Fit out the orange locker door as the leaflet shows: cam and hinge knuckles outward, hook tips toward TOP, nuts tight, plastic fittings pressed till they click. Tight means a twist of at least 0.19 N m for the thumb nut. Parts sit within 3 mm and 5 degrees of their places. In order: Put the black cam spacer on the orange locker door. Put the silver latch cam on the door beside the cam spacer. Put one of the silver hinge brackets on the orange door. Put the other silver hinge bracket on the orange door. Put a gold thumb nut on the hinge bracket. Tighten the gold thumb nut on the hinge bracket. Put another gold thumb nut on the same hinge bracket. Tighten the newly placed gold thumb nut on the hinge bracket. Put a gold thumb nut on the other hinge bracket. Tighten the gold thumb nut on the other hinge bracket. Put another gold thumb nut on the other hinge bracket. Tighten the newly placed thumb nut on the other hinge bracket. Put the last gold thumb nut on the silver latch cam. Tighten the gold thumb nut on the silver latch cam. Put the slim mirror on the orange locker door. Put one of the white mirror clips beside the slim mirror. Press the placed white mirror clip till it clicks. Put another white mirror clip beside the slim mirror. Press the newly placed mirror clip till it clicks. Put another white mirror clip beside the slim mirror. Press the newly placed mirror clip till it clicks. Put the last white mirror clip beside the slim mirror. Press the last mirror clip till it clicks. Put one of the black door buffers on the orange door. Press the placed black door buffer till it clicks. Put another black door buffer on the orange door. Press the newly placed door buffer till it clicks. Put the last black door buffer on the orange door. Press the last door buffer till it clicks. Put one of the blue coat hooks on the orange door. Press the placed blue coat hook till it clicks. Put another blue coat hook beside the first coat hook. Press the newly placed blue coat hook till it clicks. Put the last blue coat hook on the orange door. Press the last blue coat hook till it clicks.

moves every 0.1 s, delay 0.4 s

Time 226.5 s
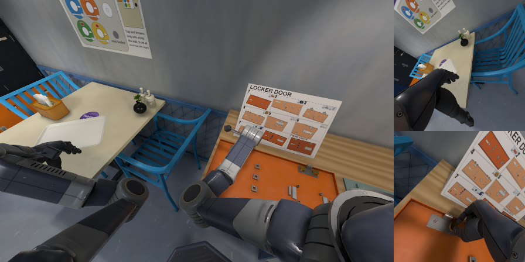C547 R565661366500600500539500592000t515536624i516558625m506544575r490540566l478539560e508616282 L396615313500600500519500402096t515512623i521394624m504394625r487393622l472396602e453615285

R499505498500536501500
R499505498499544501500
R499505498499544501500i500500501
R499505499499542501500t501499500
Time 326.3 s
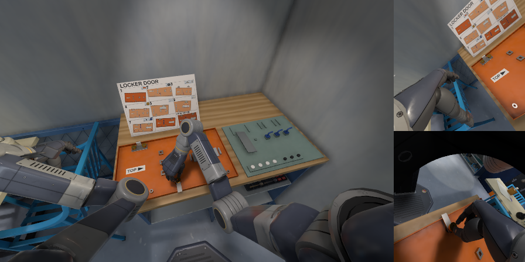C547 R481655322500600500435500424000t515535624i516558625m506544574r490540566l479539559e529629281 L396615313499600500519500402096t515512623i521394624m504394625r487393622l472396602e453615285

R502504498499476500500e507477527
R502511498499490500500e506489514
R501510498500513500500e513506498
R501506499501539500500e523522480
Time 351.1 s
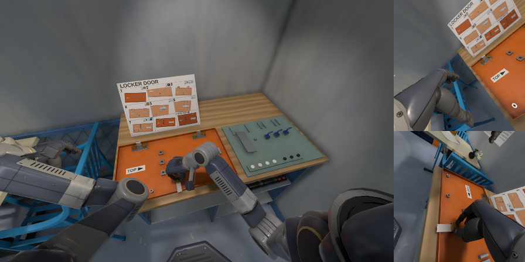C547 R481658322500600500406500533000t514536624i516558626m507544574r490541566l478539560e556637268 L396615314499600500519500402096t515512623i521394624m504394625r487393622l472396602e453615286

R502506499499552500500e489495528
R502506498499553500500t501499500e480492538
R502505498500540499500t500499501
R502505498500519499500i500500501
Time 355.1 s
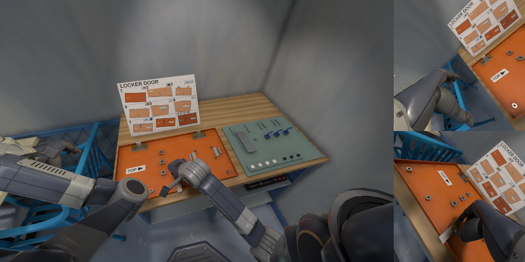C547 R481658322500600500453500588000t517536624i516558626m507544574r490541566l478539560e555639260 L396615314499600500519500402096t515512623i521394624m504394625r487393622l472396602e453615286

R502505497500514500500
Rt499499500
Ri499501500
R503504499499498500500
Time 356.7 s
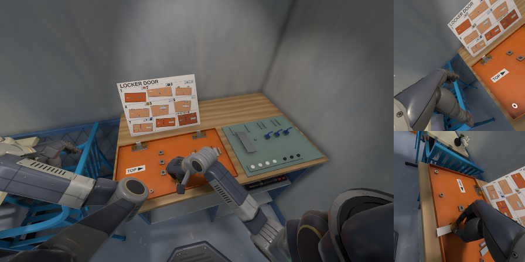C547 R481657322501600500407501536001t514535624i516558626m507544574r490541566l478539560e557638265 L396615314499600500519500402096t515512623i521394624m504394625r487393622l472396602e453615286

R503519497498509498500
R502519497498531498500
R502519498498548498500
R503519498498552498500
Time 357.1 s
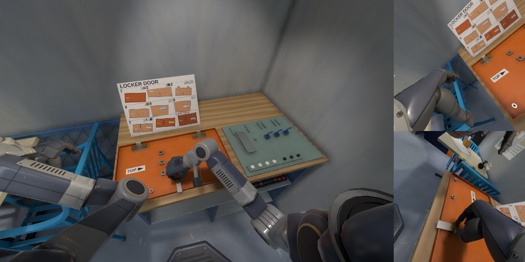C547 R481659323498600502400498503001t515535624i516558625m507544574r490541566l478539560e558636274 L396615314499600500519500402096t515512623i521394624m504394625r487393622l472396602e453615286

R503519498497551498500
R503519498497550498500e493502485
R503519497497550498500t503500501e492500501
R503519497498551498500e490498518
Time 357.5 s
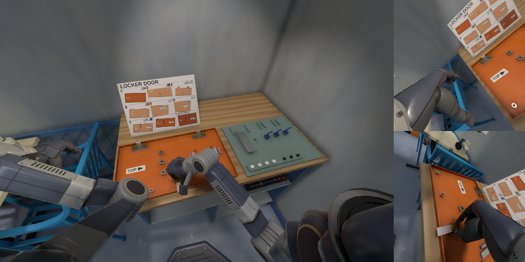C547 R481659323498600502419497559000t513536624i516558625m507544574r490541566l478539560e556639260 L396615314499600500519500402096t515512623i521394624m504394625r487393622l472396602e453615287

R504519497498552498500t505500501i500501501e484495530
R504519497498543499500t506500501
R504519497498523499500t507500501i499502501
Rt509500501
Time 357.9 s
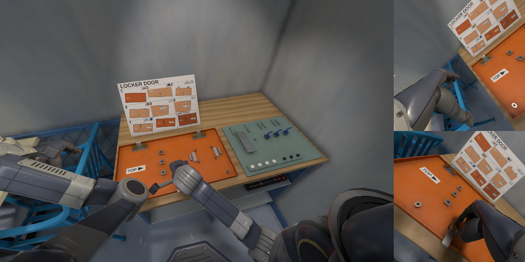C547 R481659323498600502481498598000t512536624i516557625m507544574r490541566l478539560e552639263 L396615314499600500519500402096t515512623i521394624m504394625r487393622l472396602e453615287

Ri498504501
Rt511500500
R503513496497502498500t512500500
R503502497t512500500i498504501
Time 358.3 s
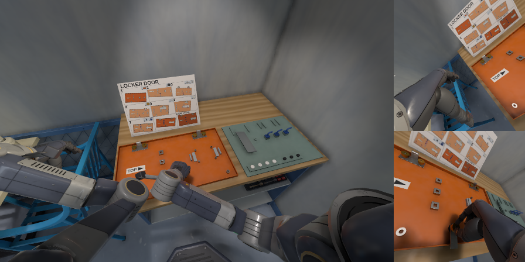C547 R481659323498600503519498598000t510536624i517556625m507544574r490541566l478539560e547637271 L396615314499600500519500402096t515512623i521394624m504394625r487393622l472396602e453615286

R503495498498492498500t509499500
R503495498500471499500t502499500i498503500
R502496498500455501500t494500500i499501500
R501498498500450501500t493500500i500499499
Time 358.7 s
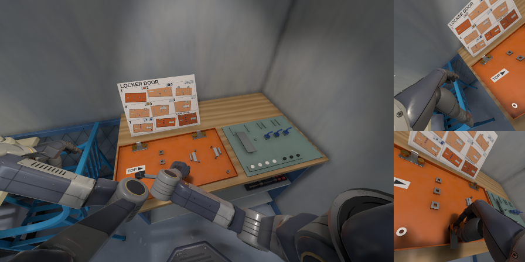C547 R481659323499600501519499598000t517536624i516557626m507544574r490541566l478539560e546636272 L396615314499600500519500402096t515512623i521394624m504394625r487393622l472396602e453615286

R500499500501449501500t494500500i500498499
R500499501501449501500i500498500
R500499501501449501500
R501500500501449500500
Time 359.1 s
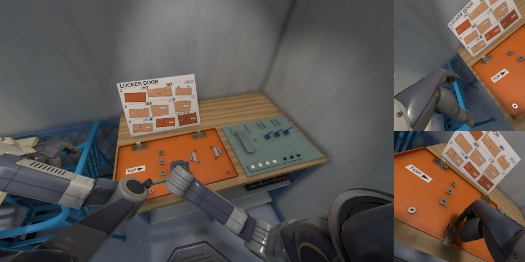C547 R481657321500600499462501592001t518536624i515560626m507544574r490541566l478539560e553639262 L396614313499600500519500402096t515512623i521394624m504394625r487393622l472396602e453614286

R501504499500459500500
R502512498500479501500
R502516497
R503517496i500501500
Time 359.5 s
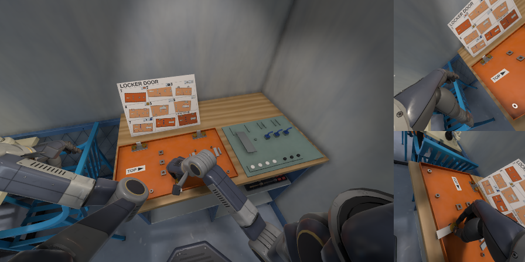C547 R481657322500600500412500548001t515536624i516558626m507544574r490541566l478539560e555639261 L396615314499600500519500402096t515512623i521394624m504394625r487393622l472396602e453615286

R503519497498508498500i500501500
R502519497498523497500
R502519497498535497500
R503519498497539498500t503499501
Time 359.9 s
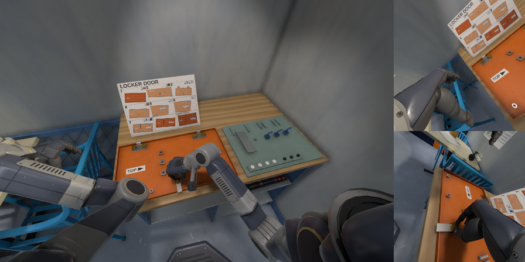C547 R481659323497600502402497521000t515536624i516558626m507544574r490541566l478539560e555638267 L396615314499600500519500402096t515512623i521394624m504394625r487393622l472396602e453615286

R504519498497540498500
R505519498498541498500t509499502i499502501
R505518498498534498500i498503501
R505518498497519498500t512499501
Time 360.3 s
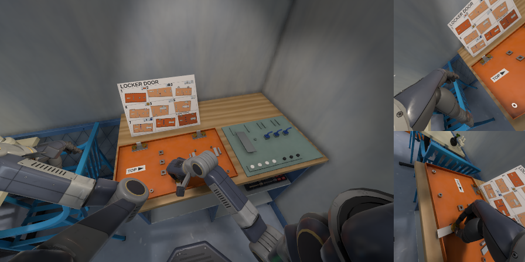C547 R481659323498600502421497561000t509536623i517557625m507544574r490541566l478539560e555639259 L396615314499600500519500402096t515512623i521394624m504394625r487393622l472396602e453615287

Rt513499501i498504501
Rt514499501i497505501
Rt516499502i497505502
R505509498t519490501i496514501
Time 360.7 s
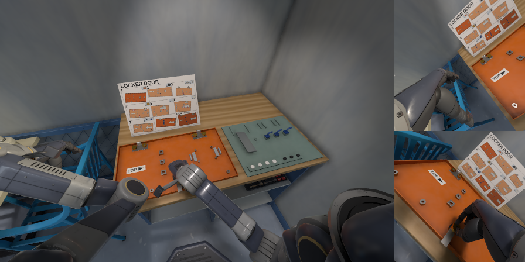C547 R481659323498600503454497589000t507537624i517556625m507544574r490541566l478539560e554639258 L396615314500600500519500402096t515512623i521394624m504394625r487393622l472396602e453615286

R504489499t520486501i495519501
R503472501t514484500i496519500e497496526
R505462504500502500500t498493500i499505500
R511469507500504499500t490500500i501496500
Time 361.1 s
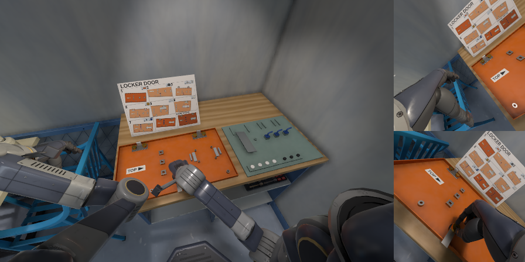C547 R481659323499600501456498590000t514536624i516558625m507544574r490541566l478539560e554639259 L396615314499600500519500402096t515512623i521394624m504394625r487393622l472396602e453615286

R518483514499507499500t489503500i501493500
R522493518499508500500
R520497517499507500500
R515498512500505500500
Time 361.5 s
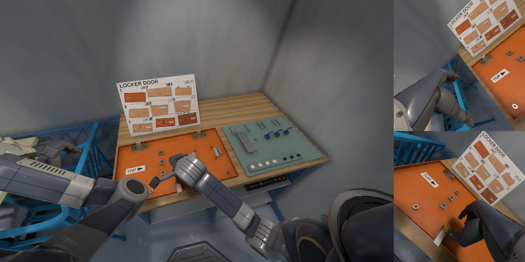C547 R483647323500600500458500591022t524522624i514574626m507544574r490541566l478539560e553638266 L396615313499600500519500402096t515512623i521394624m504394625r487393622l472396602e453614285

R510498507500503500500
R505498504
R502499501
hold
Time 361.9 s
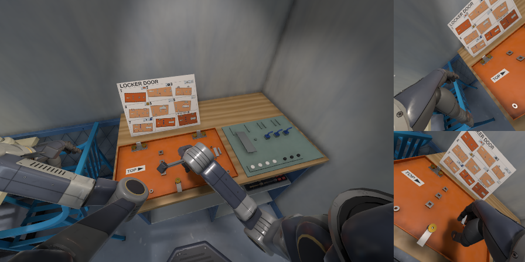C547 R492644331500600498468502595016t515525624i515569626m507544574r490541566l478539560e553637270 L396615313499600500519500402096t515512623i521394624m504394625r487393622l472396602e453614285

hold
hold
hold
hold
R500501499
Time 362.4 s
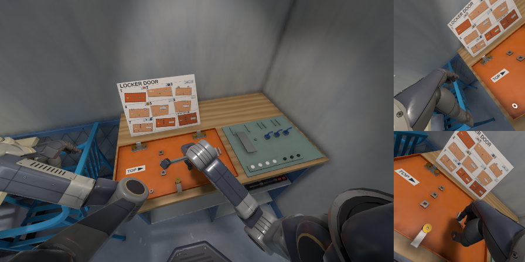C547 R493644332500600498469502595016t515525624i515569626m507544574r490541566l478539560e553637270 L396615313499600500519500402096t515512623i521394624m504394625r487393622l472396602e453615285

hold
R500500499
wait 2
Rt500499500i500501500
Rt500493501i500509501
Rt499480502i499523501
Rt500470500i500531499
Rt500471498i501526497
hold
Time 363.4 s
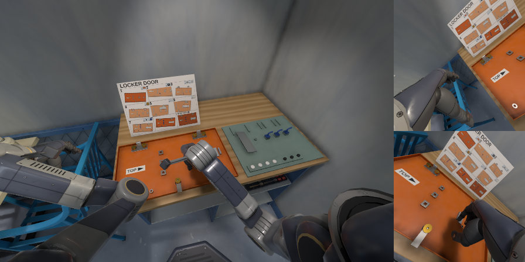C547 R493644332500600498469502595017t515525624i515569626m507544574r490541566l478539560e553637270 L396615313499600500519500402096t515512623i521394624m504394625r487393622l472396602e453615285

Rt500492498
hold
hold
R505497503500501500500t500511501i500493501
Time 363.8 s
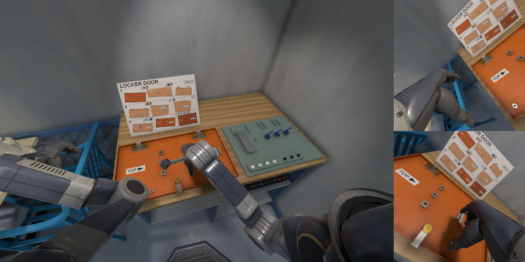C547 R493644332500600498469502595066t515492624i515603625m507544574r490541566l478539560e553637270 L396615313499600500519500402096t515512623i521394624m504394625r487393622l472396602e453615285

R510495507i500489501
R518492514500502500500t500513500i500487500
R526489522500505500500t500503501i500495501
R536489531499509499500t500510501i500490501m500500498r500500498l501501498
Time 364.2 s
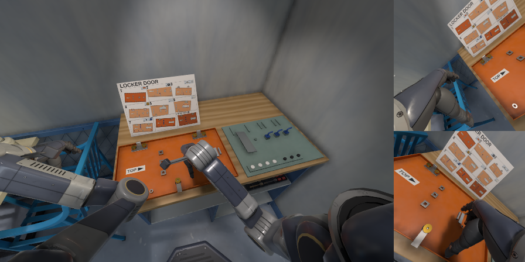C547 R493644332500600498469502595072t515488623i515605624m507544574r490541566l478539560e553637270 L396615313499600500519500402096t515512623i521394624m504394625r487393622l472396602e453615285

R544490538498513499500t500502500i500498500m499500500r500499500l501500500
R550493544498519500500t500501499m500500501r500500501
R554496547497524500500r500500501l500500501
R555498547497526500500e509485529
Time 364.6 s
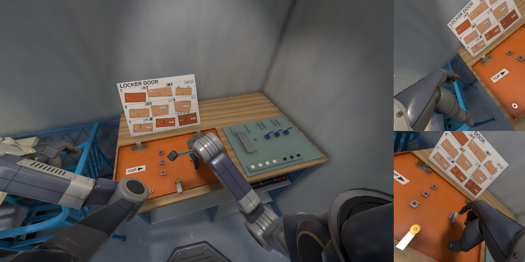C547 R500641339500600498474502596051t515502624i515592625m507544574r490541566l478539560e554636273 L396615313499600500519500402096t515512623i521394624m504394625r487393622l472396602e453615285

R554500546497526500500e510483529
R551503544498524500500
R546507541498521500500
R541515535499516500500
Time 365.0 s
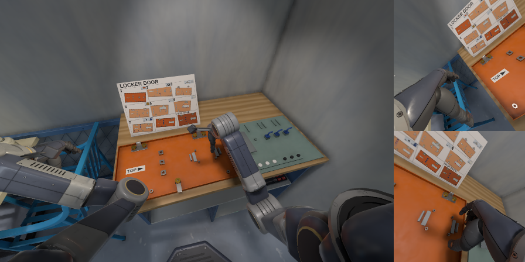C547 R522638358500600494501506600048t515504624i515589625m506544574r490540566l479539559e556632283 L396615313499600500519500402096t515512623i521394624m504394625r487393622l472396602e453615285

R535523529500510500500
R527526523500506500500
R521526518501503500500
R516523514
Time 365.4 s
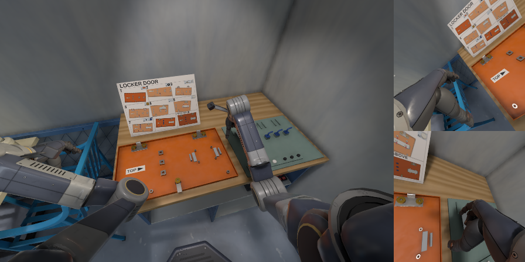C547 R544639377496599489537512592048t515504624i515590625m507544575r490540566l479539560e560624294 L396615313499600500519500402096t515512623i521394624m504394625r487393622l472396602e453615285

R511519509501501499500
R505513504
R501508500
R499504499
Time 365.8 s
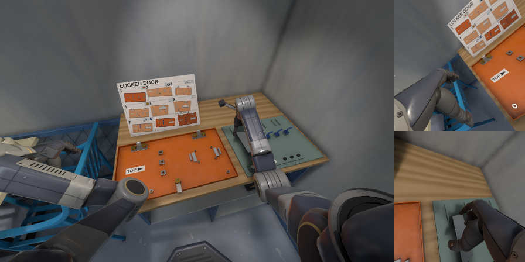C547 R557650389494599489547513587048t515504624i515590625m507544575r490540566l479539560e562621298 L396615313499600500519500402096t515512623i521394624m504394625r487393622l472396602e453615285

hold
hold
hold
hold
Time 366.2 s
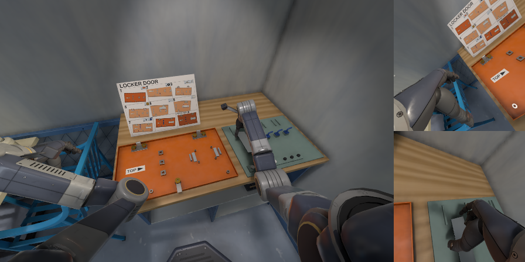C547 R560657392494599489548512587048t515504624i515590625m507544575r490540566l479539560e562621298 L396615313499600500519500402096t515512623i521394624m504394625r487393622l472396602e453615285

hold
hold
R499498499
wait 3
R501506499
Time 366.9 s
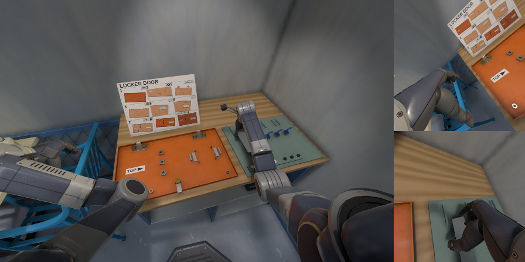C547 R560657392494599489548512587048t515504624i515590625m507544575r490540566l479539560e562621298 L396615313499600500519500402096t515512623i521394624m504394625r487393622l472396602e453615285

R501512499
R501512499
R500508500
R500505499
R500502499
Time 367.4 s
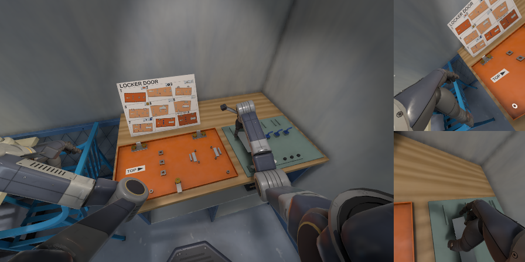C547 R560659392494599489547512587048t515504624i515590625m507544575r490540566l479539560e562621297 L396615313499600500519500402096t515512623i521394624m504394625r487393622l472396602e453615285

R500501498
R500500497
R501499495
R502499493
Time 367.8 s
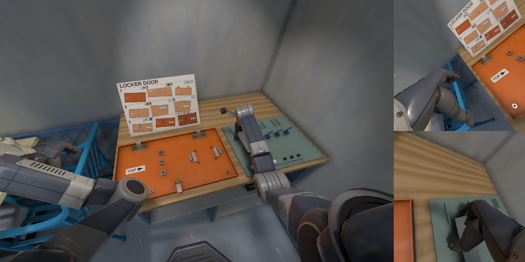C547 R560662392494599489547512587048t515504624i515590625m507544575r490540566l479539560e562622297 L396615313499600500519500402096t515512623i521394624m504394625r487393622l472396602e453615285

R502499490
R503499489
R503499489
R503499490
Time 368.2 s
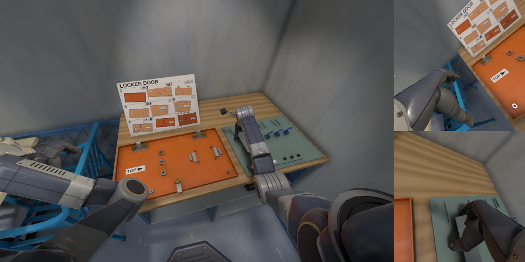C547 R561662391494599490547512587049t515504624i515590625m507544575r490540566l479539560e562623295 L396615313499600500519500402096t515512623i521394624m504394625r487393622l472396602e453615285

R502500493
R501499496
R500497498
R499494500
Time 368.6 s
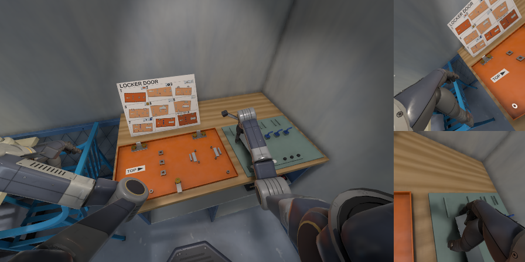C547 R562662386494599490548512587049t515504624i515590625m507544575r490540566l479539560e562626292 L396615313499600500519500402096t515512623i521394624m504394625r487393622l472396602e453615285

R499488501
R500485501
R500490500
hold
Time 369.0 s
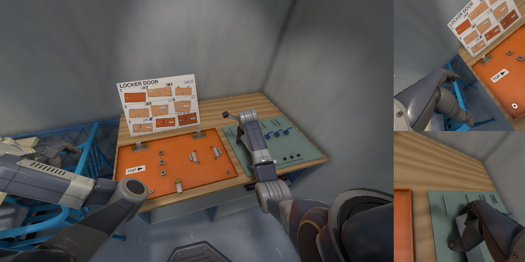C547 R562662385494599489548512587049t515504624i515590625m507544575r490540566l479539560e563626291 L396615313499600500519500402096t515512623i521394624m504394625r487393622l472396602e453615285

hold
R502496497500501501500t500501498i500497495
R505493495500503501500t500505492i500495492
R509493491499508500500i500496492
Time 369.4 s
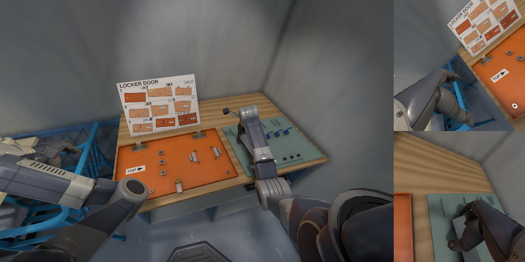C547 R562658386495599490547512587049t515504624i515590625m507544575r490540566l479539560e563625293 L396615313499600500519500402096t515512623i521394624m504394625r487393622l472396602e453615285

R512493488499515500500t500503494i500497494e503500500
R512495488499522501500t500502499i500498500
R511498490499527501500t500507498i500495499m500500498r500500498l500500499
R510500491498528501500t500503498i500499499m500500499r500499500l501500500
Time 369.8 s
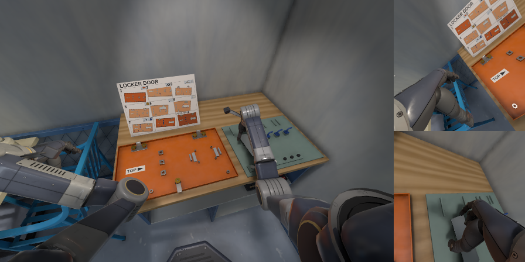C547 R563656385493599489551513585042t515508620i516585619m507544575r490540566l479539560e563625292 L396615313499600500519500402096t515512623i521394624m504394625r487393622l472396602e453615285

R510501491498527502500t500505498i500496498m500500498r500500499l500500499
R510504490499523501500t500507499i500493499m500500497r500500497l501500497
R511508489500518500500t499497498i499503499m500500501r500500501l500500501
R510511490500511501500t500495499r500500502
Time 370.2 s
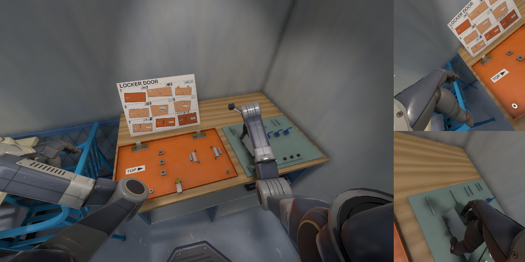C547 R568654381489599491573514566037t515511616i516582617m507544574r490540566l479539559e563625293 L396615313499600500519500402096t515512623i521394624m504394625r487393622l472396602e453614285

R507512492500505501500r500500502l500500502
R504510496500502500500
R501507498t500499500
hold
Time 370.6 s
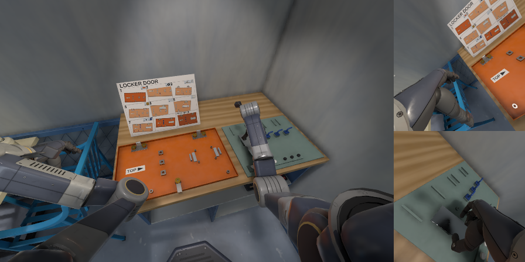C547 R573657376484599494592517534032t515515613i515579614m507544573r490540565l479539559e561625293 L396615313499600500519500402096t515512623i521394624m504394625r487393622l472396602e453614285

hold
hold
hold
hold
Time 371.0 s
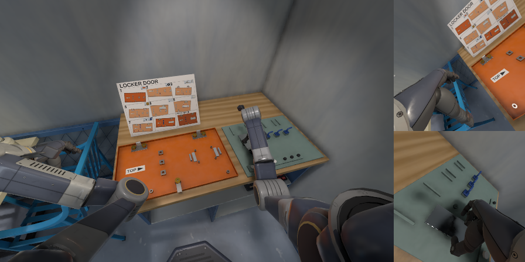C547 R574661375483598495593517532038t515511613i515583614m507544574r490540566l479539560e561626292 L396615313499600500519500402096t515512623i521394624m504394625r487393622l472396602e453614285

hold
R501504500
R501509501500499500500
R500510500
R499509499
R499506499
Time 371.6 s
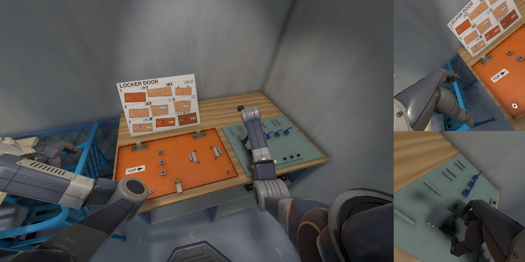C547 R574661375484599495593517532038t515511613i515583614m507544574r490540566l479539560e561626292 L396615313499600500519500402096t515512623i521394624m504394625r487393622l472396602e453614285

R499503499500500500500
hold
Ri501500501
hold
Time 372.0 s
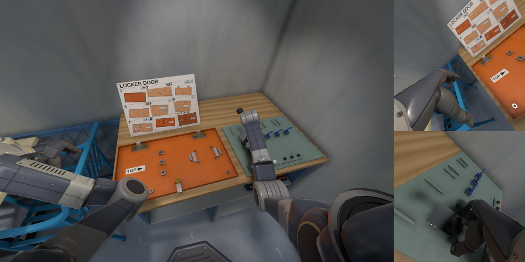C547 R574666375484599495593517532038t515511613i515583614m507544574r490540566l479539560e561626291 L396615313499600500519500402096t515512623i521394624m504394625r487393622l472396602e453614285

hold
hold
Ri500500501
hold
